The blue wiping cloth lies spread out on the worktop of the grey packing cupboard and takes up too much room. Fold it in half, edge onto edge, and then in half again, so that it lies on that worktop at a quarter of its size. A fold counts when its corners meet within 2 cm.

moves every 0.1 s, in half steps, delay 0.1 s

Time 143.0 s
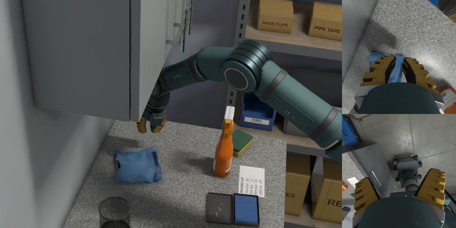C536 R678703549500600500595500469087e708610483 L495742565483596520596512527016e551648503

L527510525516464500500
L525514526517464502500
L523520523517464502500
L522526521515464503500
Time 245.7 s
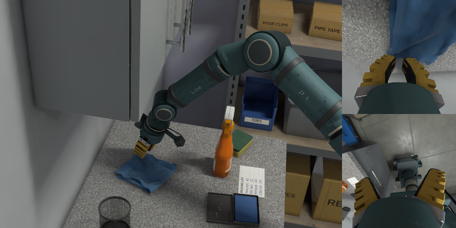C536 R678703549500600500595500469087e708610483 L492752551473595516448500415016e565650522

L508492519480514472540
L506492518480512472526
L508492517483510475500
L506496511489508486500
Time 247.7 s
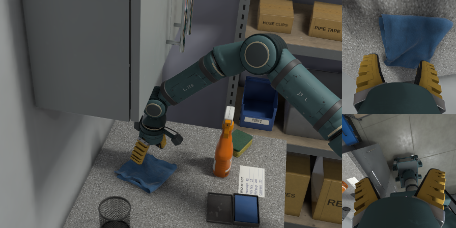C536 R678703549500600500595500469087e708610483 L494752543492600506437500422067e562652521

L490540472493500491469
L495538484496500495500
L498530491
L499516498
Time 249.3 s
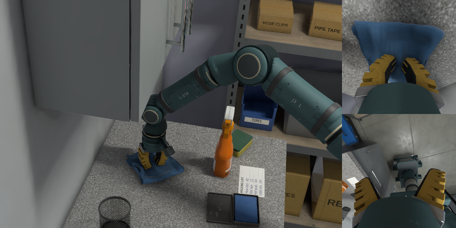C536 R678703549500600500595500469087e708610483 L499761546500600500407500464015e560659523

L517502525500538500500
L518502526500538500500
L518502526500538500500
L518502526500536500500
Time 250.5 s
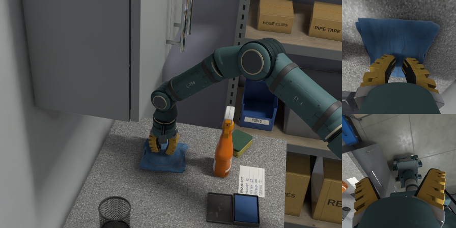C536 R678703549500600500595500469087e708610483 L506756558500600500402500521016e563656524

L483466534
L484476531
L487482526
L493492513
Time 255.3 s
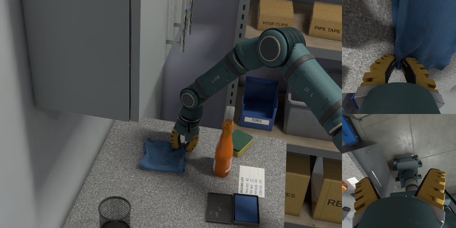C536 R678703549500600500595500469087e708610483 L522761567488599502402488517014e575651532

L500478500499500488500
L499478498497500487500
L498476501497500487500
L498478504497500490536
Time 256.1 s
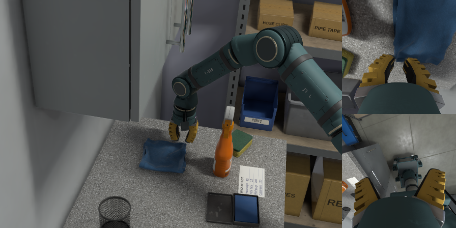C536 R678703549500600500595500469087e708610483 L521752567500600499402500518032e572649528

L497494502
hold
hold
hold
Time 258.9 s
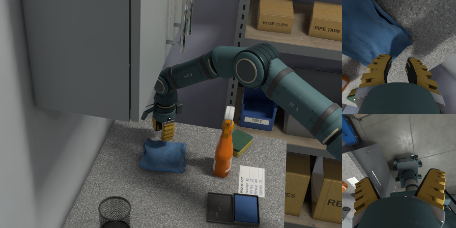C536 R678703549500600500595500469087e708610483 L503753573497600505457494590032e561660524

L448500503504512502500
L464500503
L481500502
L493500501
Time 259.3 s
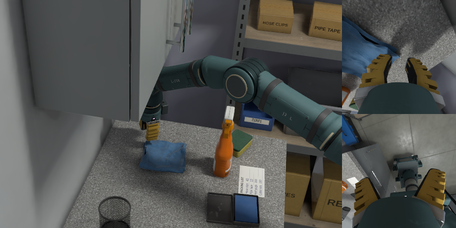C536 R678703549500600500595500469087e708610483 L493753574497600508463491592032e555670521

hold
hold
L501510502500500500494
L504522505
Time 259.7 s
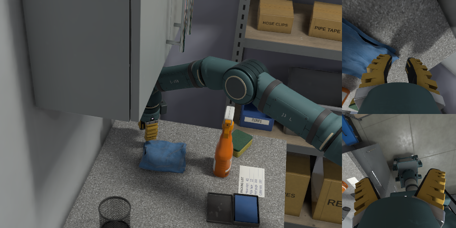C536 R678703549500600500595500469087e708610483 L493753574497600508463491592032e555671521

L505530503
L505528503
L505526503
L502520503
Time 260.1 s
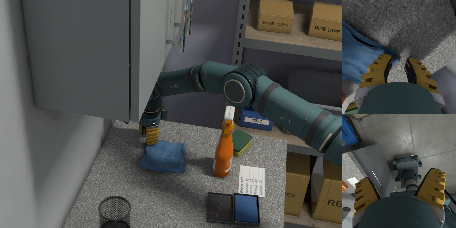C536 R678703549500600500595500469087e708610483 L494759575497600508463491592028e555674522

L501510502
L500504500500500500486
L502504499503500500500
L503502495505500503482
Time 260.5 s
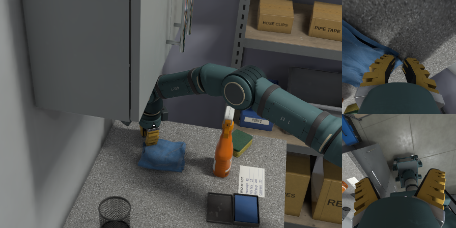C536 R678703549500600500595500469087e708610483 L494761575497600508463491592017e555676523

L504500489508500504500
L506500488507500502500
L503500488
L503500490
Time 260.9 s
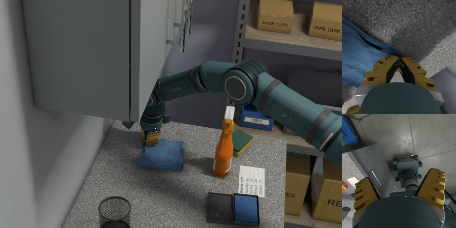C536 R678703549500600500595500469087e708610483 L495761573495599513463486592000e555671521

hold
L502498499
L500492500
L499484498
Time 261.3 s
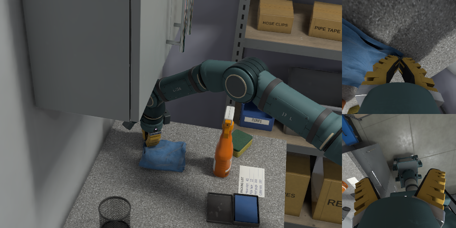C536 R678703549500600500595500469087e708610483 L495760572495599513463486592000e555669521

L498476497
L500474497
L500476497
L499480498
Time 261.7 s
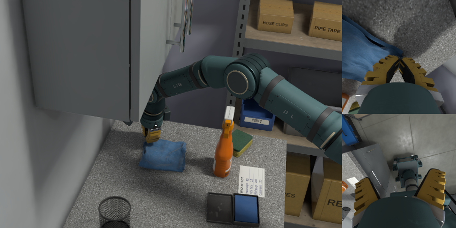C536 R678703549500600500595500469087e708610483 L495756571495599513463486592000e555666520

L499490498
L500496500
hold
hold
L493498511501500502536
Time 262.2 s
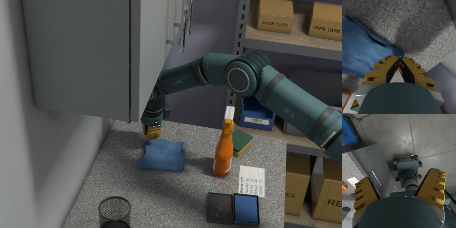C536 R678703549500600500595500469087e708610483 L495754571495599513463487592000e555664520

L489496521
L491498517
hold
hold
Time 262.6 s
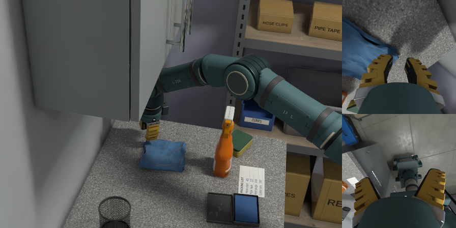C536 R678703549500600500595500469087e708610483 L493753574495599513463486592037e555667520

hold
hold
hold
L502510503496500498488
L505520506
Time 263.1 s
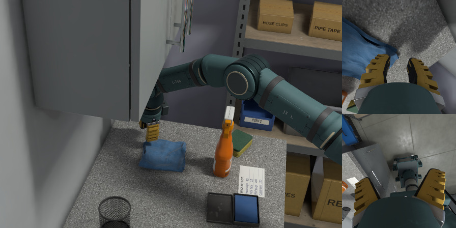C536 R678703549500600500595500469087e708610483 L493753574494599513463486592038e555667520

L503530508496500498500
L501528504496500498500
L501524502
L500518500500500500485
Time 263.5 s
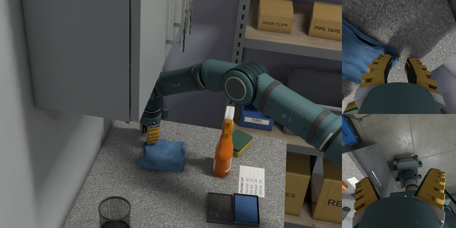C536 R678703549500600500595500469087e708610483 L494758575496599510463489592028e555673522

L500512497
L500504497500500500483
L502502496
hold
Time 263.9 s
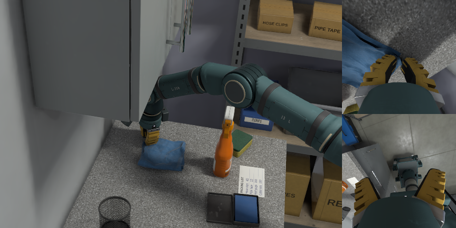C536 R678703549500600500595500469087e708610483 L494761575496599510463490592002e555675522

hold
hold
L500492497501502502500
L500484497501502504500
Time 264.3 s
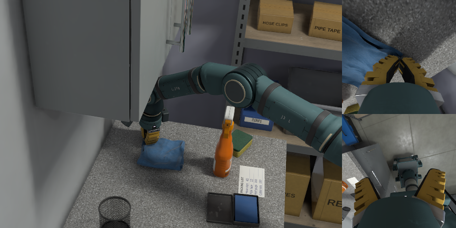C536 R678703549500600500595500469087e708610483 L494761574496599510463490592000e555674522

L500474497502504506500
L503472495499506506500
L501470492499506506500
L501470492502504506500
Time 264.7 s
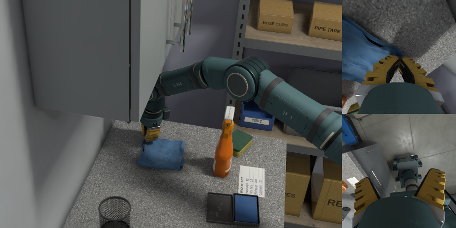C536 R678703549500600500595500469087e708610483 L495756574493599510466488593000e556668522

L501474492502504506500
L504480492501504504500
L502488496
hold
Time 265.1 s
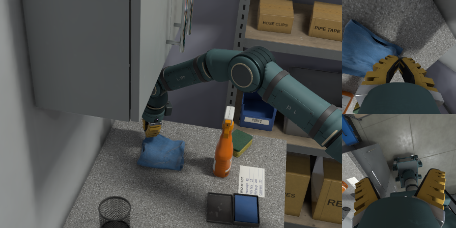C536 R678703549500600500595500469087e708610483 L495751572490599512469486594000e557661520

hold
hold
L499490493498506504500e500484490
L500480484496512508500
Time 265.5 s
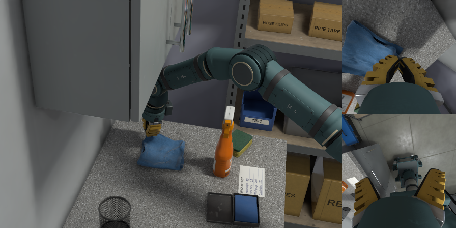C536 R678703549500600500595500469087e708610483 L495750572489599512470486594000e557660520

L500468477496516511500
L499464470496520514500
L497460464495524517500
L496458457494528518500
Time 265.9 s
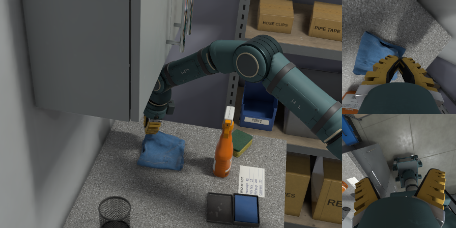C536 R678703549500600500595500469087e708610483 L495744566482598510484486598000e559652517

L495460448492528519500
L493466442492528519500
L492474438491528517500
L489482437490528513500
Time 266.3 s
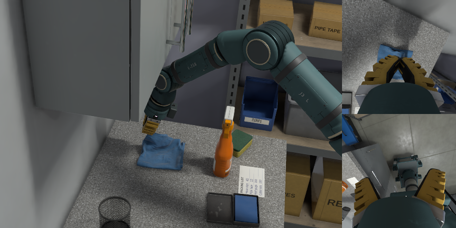C536 R678703549500600500595500469087e708610483 L494736556471595511505491599000e562640512

L486488434488528507500
L486494434487526503500
L486500437487526500500
L486506437487526500500
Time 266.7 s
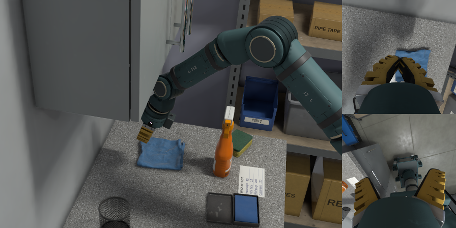C536 R678703549500600500595500469087e708610483 L491734542468594508525500597000e562634505

L487512442487524500500
L489514450487520500500
L491514456490518500500
L492510468493514501500
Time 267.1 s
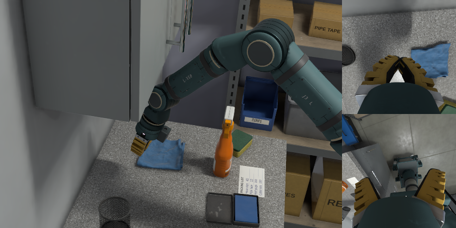C536 R678703549500600500595500469087e708610483 L489736531469595505541508591000e559633499

L495506481
hold
hold
hold
L506502513502486496540
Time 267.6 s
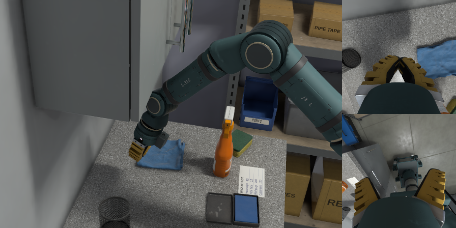C536 R678703549500600500595500469087e708610483 L488737527469595505545510589000e558633497

L511506527504472492540
L516508536507464489540
L514506534508462491540
L513506533507464492540
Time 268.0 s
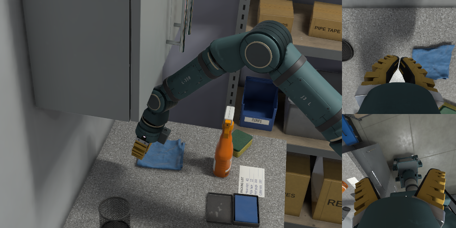C536 R678703549500600500595500469087e708610483 L490738532473596502531506595012e558635501

L516506533507464489523
L514506534507464489500
L513508533507462489500
L514508534505464491500
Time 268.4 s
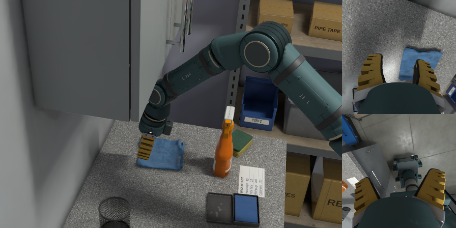C536 R678703549500600500595500469087e708610483 L493739538479598501505500600062e559638506

L513506533505464491500
L516506533508464491500
L515506532508464491500
L514508534507464492500
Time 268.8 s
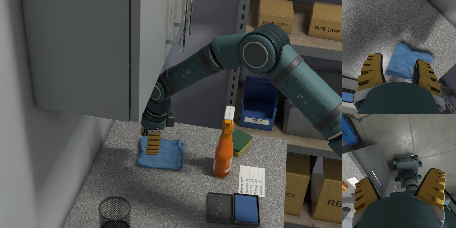C536 R678703549500600500595500469087e708610483 L496741545486599501478496598062e560641510

L514508534505462493500
L514508534503462495500
L516510533502462496500e505516519
L513508533503462498500
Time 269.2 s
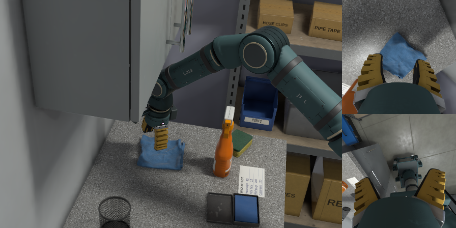C536 R678703549500600500595500469087e708610483 L499743552490600502453494588062e561644515

L513510533503462498500
L513510536503462498500
L516510536503464498500
L513508533502464499500
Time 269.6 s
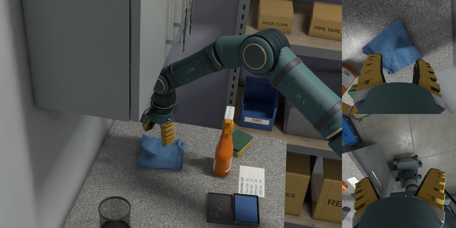C536 R678703549500600500595500469087e708610483 L502745560492600501430494571062e563648519

L513508533503462498500
L513510533502462496500
L514510534502462496500
L512510531502466499500
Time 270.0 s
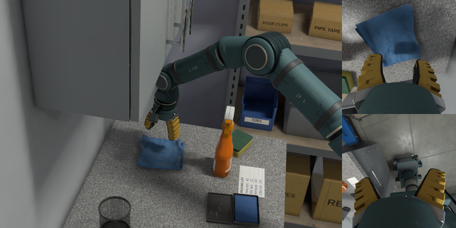C536 R678703549500600500595500469087e708610483 L505746567494600501414494550062e565652524

L510508528502470499500
L505506516502482499500
L502502506
hold
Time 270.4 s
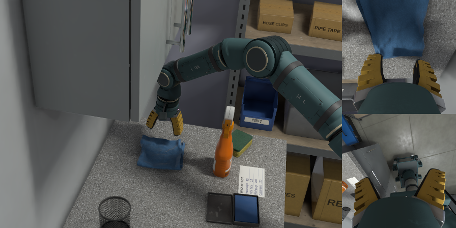C536 R678703549500600500595500469087e708610483 L507748572495600501405495531062e567656527

L500498500500500500500
hold
L500500500
L503502500500498500464
L513504497502488499500
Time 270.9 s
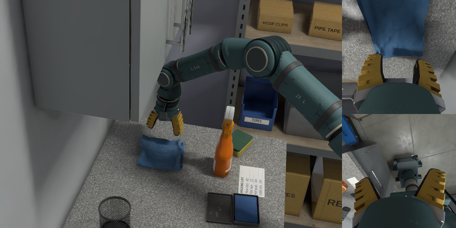C536 R678703549500600500595500469087e708610483 L507748572495600501405495531062e567656527

L523506497500476497500
L530508496499468496500
L533508497499466496500
L533512497501468494500
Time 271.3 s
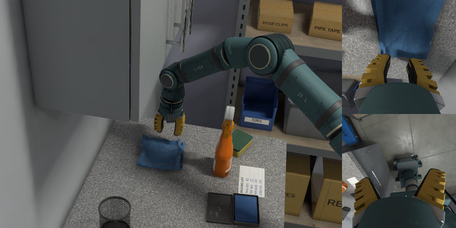C536 R678703549500600500595500469087e708610483 L511749572497600500401497517029e569654528

L530514496501470494500
L526522497499482496500
L522530498499492498500
L514530499
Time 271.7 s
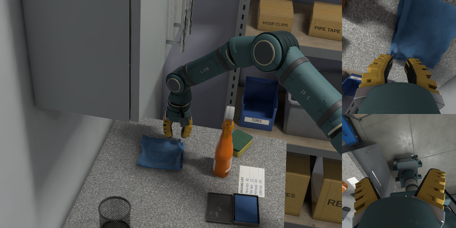C536 R678703549500600500595500469087e708610483 L517752571500600500400500497028e571653530

L504524499
L492514499
L484510500
L486512501
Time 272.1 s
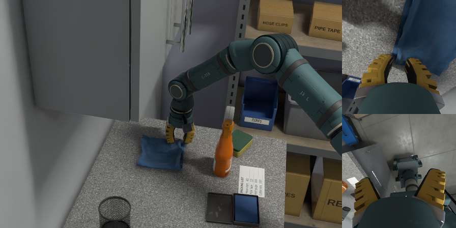C536 R678703549500600500595500469087e708610483 L518757571500600500400500496028e571656531

L493516501500500500485
L503512500
L507506499500500500490
L510502500500500500490
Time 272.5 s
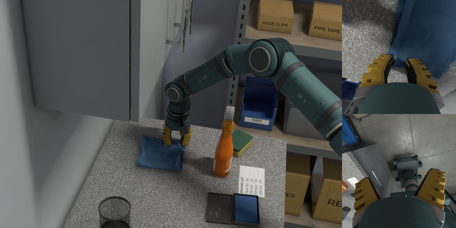C536 R678703549500600500595500469087e708610483 L517760571500600500400500496028e570659531

L508500501500500500492
L506500501500500500492
L503500500500500500494
hold
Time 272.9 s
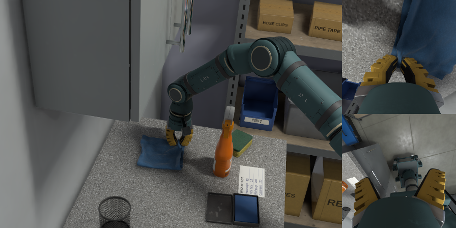C536 R678703549500600500595500469087e708610483 L518760571500600500400500496008e571658532

hold
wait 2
L499492498504502499500
L498484497507502499500
L496476495512502499500
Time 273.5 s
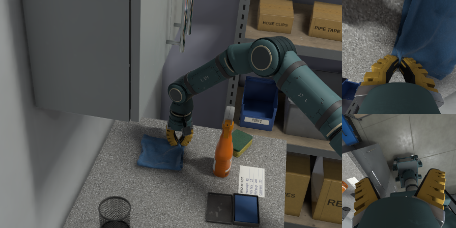C536 R678703549500600500595500469087e708610483 L518760571500600501400500497004e571657531

L498474497514502499500
L495472494514502499500
L494474492513502497500
L497476492513504497500
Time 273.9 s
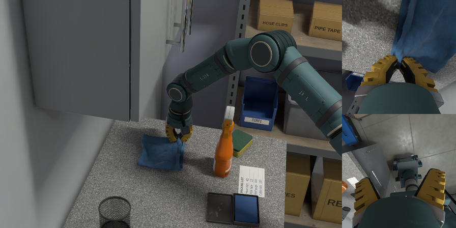C536 R678703549500600500595500469087e708610483 L518755570501600510400501498004e569651527

L498480494512502499500
L498488497
hold
hold
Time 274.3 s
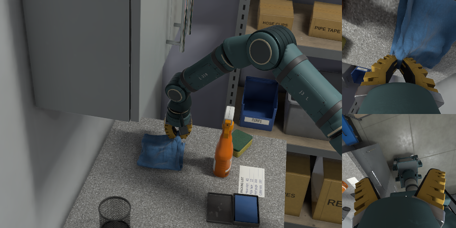C536 R678703549500600500595500469087e708610483 L517750569502599517400502500004e567647522

hold
hold
L498490491506502501500
L494478482511504501500
L489468473516504500500
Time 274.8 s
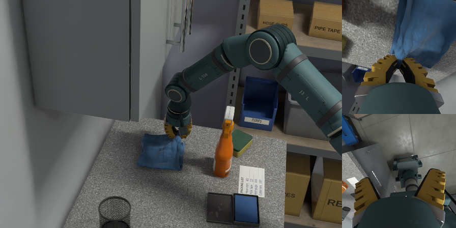C536 R678703549500600500595500469087e708610483 L516749568502598519400502501004e566646521

L488462469518504501500
L487460462521506501500
L485458456524506501500
L485462448524506501500
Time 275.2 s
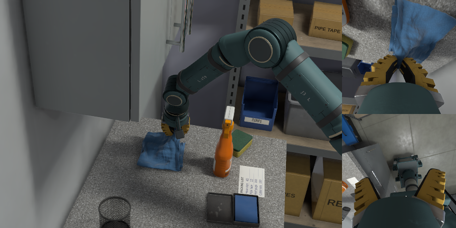C536 R678703549500600500595500469087e708610483 L514742560502594533400501505004e563638511

L484468444526506500500
L484474441526506500500
L484480441524506501495
L483488437515506503500
